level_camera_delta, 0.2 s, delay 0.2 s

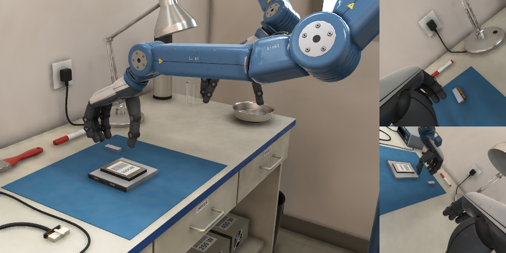R 147 421 1389, 0 100 0, -100 0 6, 136, tips 21 -15 175, 30 149 177, 5 149 178, -18 150 173, -40 147 146. L -182 496 1228, 0 100 0, 84 0 -54, 70, tips 22 -22 177, 30 -112 178, 6 -115 178, -18 -112 173, -39 -115 155. Camera 562, 1 35 94, 100 -3 0

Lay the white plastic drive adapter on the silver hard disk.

R500500500t500500500i500500500m500500500r500500500l500500500 L482515559501498501482t500491499i500507499m500505500r500501500l500501500
